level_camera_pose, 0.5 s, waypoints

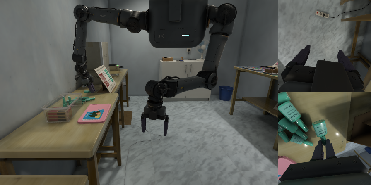R -375 348 1208, 27 93 24, 5 -26 96, 14. L 68 394 665, 0 100 0, -95 0 31, 94. Base. Camera 408, 0 29 96, 100 1 0
R406587552527593524505474596014 L517599416500600500405500531094 B500500500

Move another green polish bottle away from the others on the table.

R406596553527593524505474596010
